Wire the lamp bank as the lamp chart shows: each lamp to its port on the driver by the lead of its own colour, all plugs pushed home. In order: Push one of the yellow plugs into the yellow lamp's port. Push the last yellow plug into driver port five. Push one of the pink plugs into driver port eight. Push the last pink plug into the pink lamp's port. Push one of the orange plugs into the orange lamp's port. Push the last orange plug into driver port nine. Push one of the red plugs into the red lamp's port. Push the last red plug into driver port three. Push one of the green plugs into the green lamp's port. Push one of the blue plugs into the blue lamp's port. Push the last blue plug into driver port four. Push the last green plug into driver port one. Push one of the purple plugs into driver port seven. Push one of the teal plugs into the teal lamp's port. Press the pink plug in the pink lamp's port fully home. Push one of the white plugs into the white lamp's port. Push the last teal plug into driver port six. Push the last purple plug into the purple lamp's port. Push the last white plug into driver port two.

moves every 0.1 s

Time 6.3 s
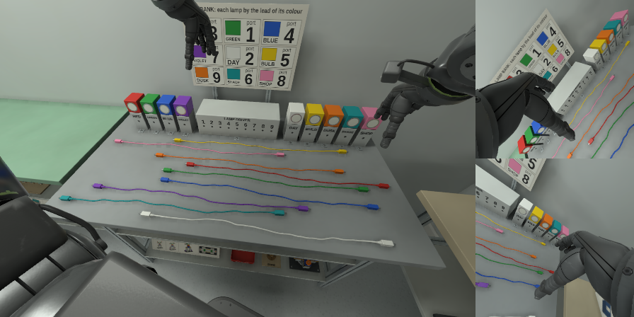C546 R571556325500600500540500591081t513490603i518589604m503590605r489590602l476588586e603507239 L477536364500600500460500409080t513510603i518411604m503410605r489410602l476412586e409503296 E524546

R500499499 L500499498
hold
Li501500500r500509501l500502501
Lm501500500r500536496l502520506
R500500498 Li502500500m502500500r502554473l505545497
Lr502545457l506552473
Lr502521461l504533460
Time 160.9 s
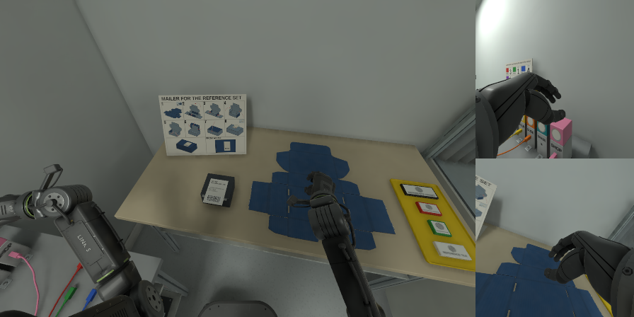C548 R556625334498586552548455576021t512523604i520556605m505556605r492533555l482533550e569627228 L354600308420549535560557556021t512478604i520444605m505443605r491466555l481466549e443628254 E500548

L612513610482570495500e470505452
L630523589474571496500e467501456
L640534562471569497500l500500501e467498459
L641541534471565499500e469496462
L631544509473558499500e472495467
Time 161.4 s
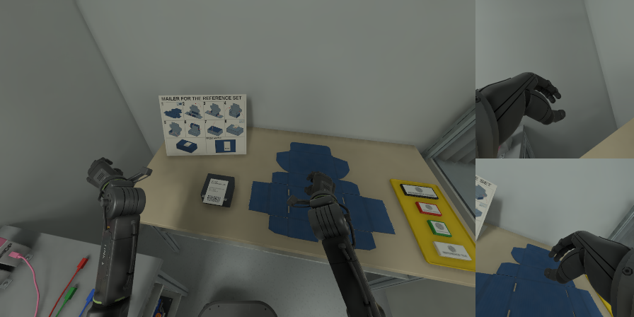C548 R556625334498586552548455576021t512523604i520556605m505556605r492533555l482533550e569627228 L408612340473572565574558466021t512478604i520444605m505443605r492466555l482467550e432629237 E500548

L614542492477550499500e476494472
L591535483481540499500
L564525482486529499500
L538515487491518499500
hold
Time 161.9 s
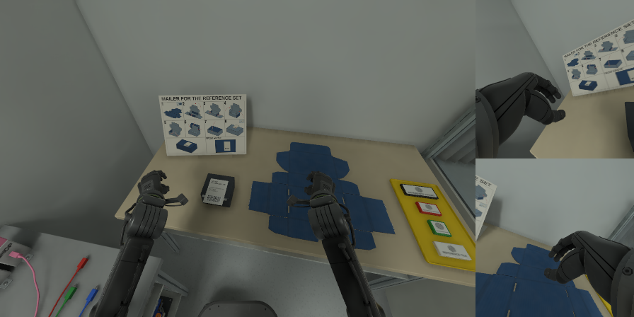C548 R556625335498586552548455576021t512523604i520556605m505556605r492533555l482533550e569627228 L439624335501585553549546426021t512478604i520444605m505443605r492466555l482467550e426627229 E500548

hold
L502500498
hold
hold
L500500499500501500500 B499500502
B496502511
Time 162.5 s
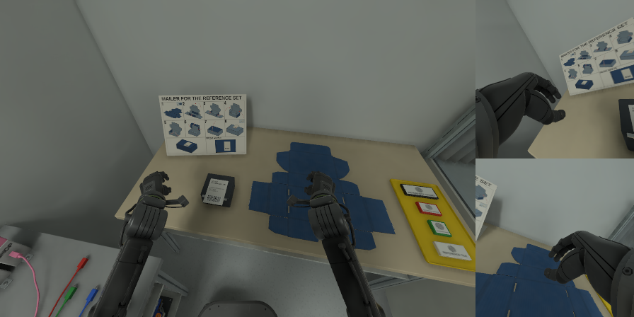C548 R556625335498586552548455576021t512523604i520556605m505556605r492533555l482533550e569627228 L440625334502586552547545424021t512478604i520444605m505443605r492466555l482467550e425627228 E500548

B491505524
B486507538
B481508550
B478510560
B475511567
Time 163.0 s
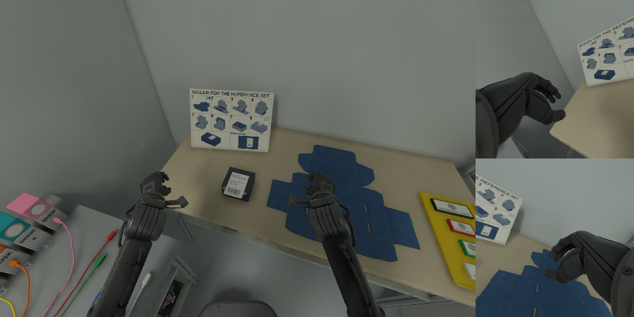C548 R556625334498586552548455576021t512523604i520556605m505556605r492533555l482533550e569627227 L440625334503586552547545424021t512478604i520444605m505443605r492466555l482467550e424626227 E500548

B472512573
B471513576
B471513577
B472512575
B474511570
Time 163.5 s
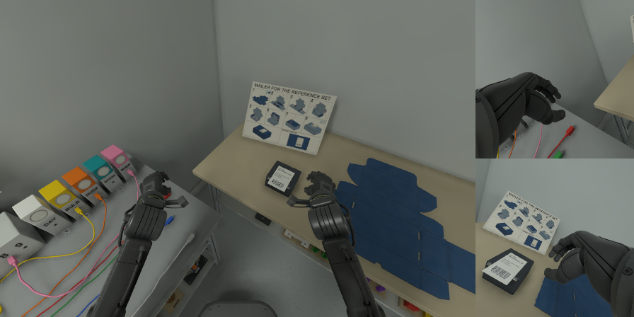C548 R556625334498586552548455576021t512523604i520556605m505556605r492533555l482533550e570627228 L440625334503586552547545424021t512478604i520444605m505443605r492466555l482467550e425627228 E500548

B477510562
L502499500 B480509552
B484507541
B490505529
B495503515
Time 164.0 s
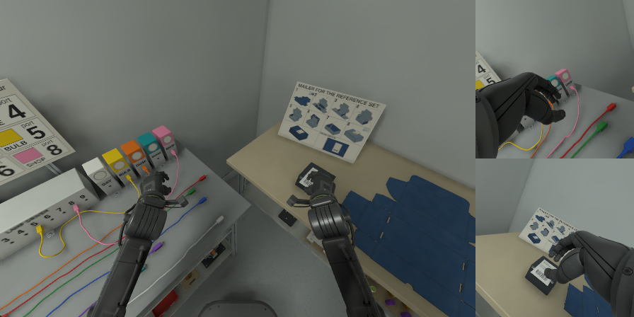C548 R556625335498585552548455576021t512523604i520556605m505556605r492533555l482533550e570627229 L441625335503585552547545424021t512478604i520444605m505443605r492466555l482467550e425627229 E500548

B498502508
B497504513
B495509526
B492514539
B490518551
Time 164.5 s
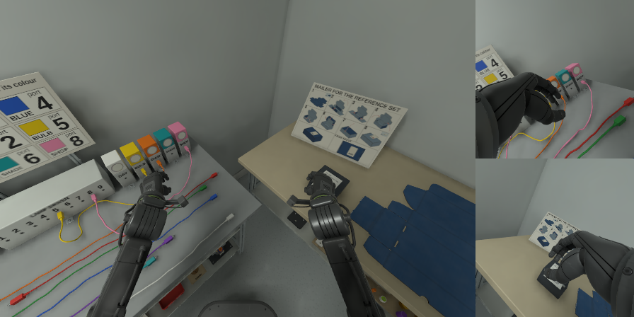C548 R555625334498586552548456576021t512523604i520556605m505556605r492533555l482533550e568627227 L440625334502586552547545424021t512478604i520444605m505443605r492466555l482467550e423626227 E500548

B488521561
B486523568
B484525574
B484526577
B484526577
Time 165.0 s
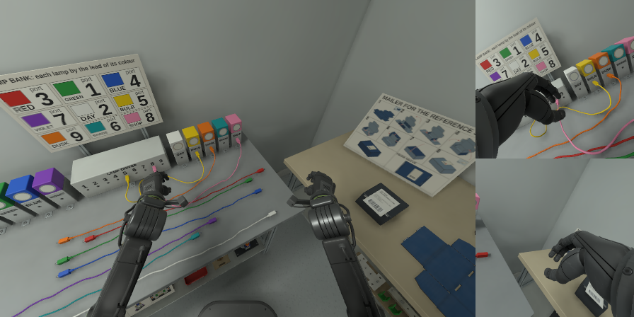C548 R556625334498586552548455576021t512523604i520556605m505556605r492533555l482533550e569627227 L440625334503586552547545424021t512478604i520444605m505443605r492466555l482467550e424626228 E500548

B484525574
B485523570
B487521563
B489518553
B492514542
